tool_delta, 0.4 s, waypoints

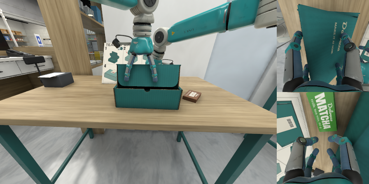R 57 143 514, -23 91 34, -71 8 -70, 37, tips 0 -25 123, 27 0 123, 0 25 123, -25 0 123. L 11 83 365, -1 99 13, -68 -10 73, 122, tips 0 65 126, 71 0 124, 0 -71 125, -65 0 126. Base. Head -4 24. Camera 212, 0 41 91, 100 0 0

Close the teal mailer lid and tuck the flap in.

R501502501500500500501t500500500i499500500m500501500r500500500 L499498502501499502499t500496498i500500499m500498499r505500498 B500500500
